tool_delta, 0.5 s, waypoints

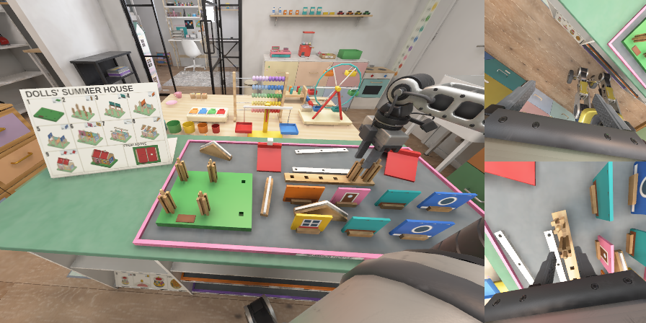R 376 333 380, 0 100 0, -6 0 -100, 36. L -378 125 -37, 0 100 0, 91 0 42, 110. Base. Head -25 42. Camera 443, 0 67 74, 100 0 0

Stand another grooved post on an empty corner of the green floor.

R500500548500500500500 B500500500
